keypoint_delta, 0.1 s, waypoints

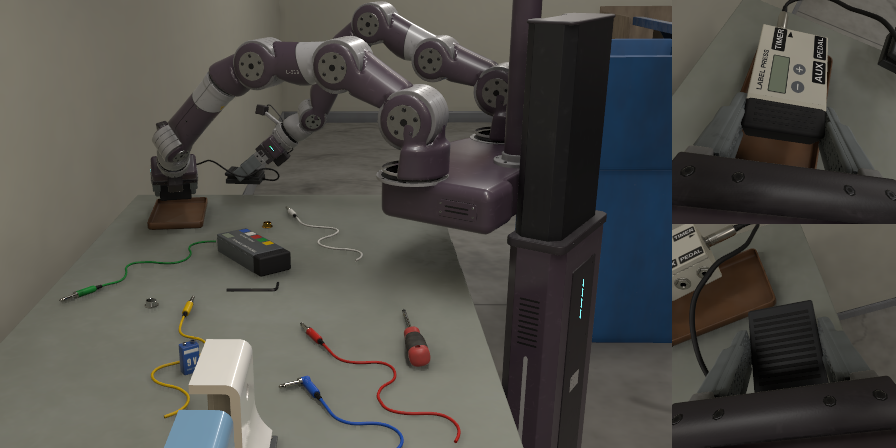R -231 491 1921, -77 63 10, 13 0 99, 65. L -371 490 1762, -16 63 76, 98 -1 21, 70. Base. Camera 577, 0 31 95, 100 1 0

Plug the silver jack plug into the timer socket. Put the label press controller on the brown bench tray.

R503532500501500512501500492 L500532499494500499513500505 B500500500
